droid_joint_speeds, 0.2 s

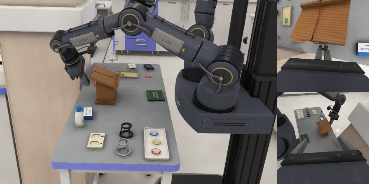R joints 26 -8 -8 106 33 81 61, 355 -290 1135, 35 69 -64, 94 -31 18, 110. L joints -22 74 -15 43 21 84 11, 562 -53 880, -35 -35 -87, -3 93 -36, 6. Torso joints 502. Base. Camera 365 1119 1359, -2 -91 -41, -100 1 3

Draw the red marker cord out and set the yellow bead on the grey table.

[0.00, 0.00, 0.00, 0.00, 0.00, 0.00, 0.00, 0.00, -0.03, -0.39, -0.07, 0.14, 0.08, 0.17, 0.55, 0.97, 0.000, 0.000, 0.000, 0.00]
